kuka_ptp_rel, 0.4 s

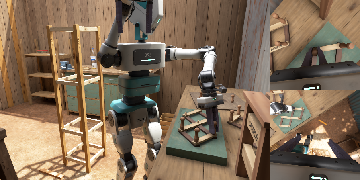R joints 164 -18 147 63 25 111 160, 404 -242 544, 0 0 -100, 0 -100 0, 128. L joints 95 14 -111 70 -92 64 59, 611 75 84, 27 0 -96, 1 -100 0, 22. Torso joints 370. Base. Camera 1126 -659 515, -83 48 -27, 50 87 -1

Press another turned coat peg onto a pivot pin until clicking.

R: PTP_REL {A1 0.31, A2 -0.12, A3 -0.01, A4 0.43, A5 -0.03, A6 -0.12, A7 -0.16}
L: PTP_REL {A1 0.68, A2 0.22, A3 0.45, A4 0.37, A5 0.52, A6 0.75, A7 -0.15}
L: GRIP(39.7)
